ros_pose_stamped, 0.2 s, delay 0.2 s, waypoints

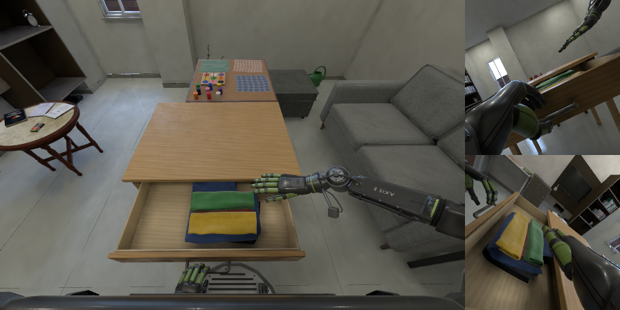R 386 -169 801, 6 28 -96, 16 95 28, 29, tips 56 104 74, 27 143 97, 4 154 102, -18 145 98, -40 123 85. L 151 89 706, 64 -28 -71, -74 0 -67, 33, tips 15 -23 125, 21 -71 126, 4 -71 126, -13 -72 122, -28 -73 109. Base. Head 0 50. Camera 96 -1 1403, 64 0 -77, 0 -100 0
right_pose: {position: {x: 0.3861, y: -0.1685, z: 0.8007}, orientation: {x: 0.085, y: 0.986, z: 0.142, w: 0.017}}
right_gripper: {position: 0.0294}
right_thumb: {thumb_x: 0.0555, thumb_y: 0.1040, thumb_z: 0.0743}
right_index: {index_x: 0.0271, index_y: 0.1430, index_z: 0.0974}
right_middle: {middle_x: 0.0044, middle_y: 0.1538, middle_z: 0.1020}
right_ring: {ring_x: -0.0178, ring_y: 0.1451, ring_z: 0.0975}
right_little: {little_x: -0.0397, little_y: 0.1231, little_z: 0.0849}
left_pose: {position: {x: 0.1510, y: 0.0892, z: 0.7059}, orientation: {x: -0.620, y: 0.688, z: -0.344, w: 0.159}}
left_gripper: {position: 0.0326}
left_thumb: {thumb_x: 0.0150, thumb_y: -0.0230, thumb_z: 0.1247}
left_index: {index_x: 0.0211, index_y: -0.0707, index_z: 0.1256}
left_middle: {middle_x: 0.0039, middle_y: -0.0705, middle_z: 0.1257}
left_ring: {ring_x: -0.0127, ring_y: -0.0717, ring_z: 0.1215}
left_little: {little_x: -0.0277, little_y: -0.0733, little_z: 0.1090}
base: {forward: 0.0000, left: 0.0000, turn_left: 0.000}
head: {pan: 0.000, tilt: 0.873}

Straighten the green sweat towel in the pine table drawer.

right_pose: {position: {x: 0.3864, y: -0.1678, z: 0.8006}, orientation: {x: 0.085, y: 0.986, z: 0.141, w: 0.016}}
right_gripper: {position: 0.0290}
right_thumb: {thumb_x: 0.0554, thumb_y: 0.1037, thumb_z: 0.0743}
right_index: {index_x: 0.0267, index_y: 0.1428, index_z: 0.0977}
right_middle: {middle_x: 0.0046, middle_y: 0.1532, middle_z: 0.1025}
right_ring: {ring_x: -0.0170, ring_y: 0.1436, ring_z: 0.0985}
right_little: {little_x: -0.0395, little_y: 0.1230, little_z: 0.0852}
left_pose: {position: {x: 0.1575, y: 0.0896, z: 0.6985}, orientation: {x: -0.620, y: 0.686, z: -0.345, w: 0.160}}
left_gripper: {position: 0.0331}
left_thumb: {thumb_x: 0.0150, thumb_y: -0.0224, thumb_z: 0.1250}
left_index: {index_x: 0.0211, index_y: -0.0702, index_z: 0.1254}
left_middle: {middle_x: 0.0040, middle_y: -0.0711, middle_z: 0.1254}
left_ring: {ring_x: -0.0127, ring_y: -0.0717, ring_z: 0.1216}
left_little: {little_x: -0.0276, little_y: -0.0735, little_z: 0.1090}
base: {forward: -0.0002, left: 0.0001, turn_left: 0.000}
head: {pan: -0.003, tilt: 0.872}
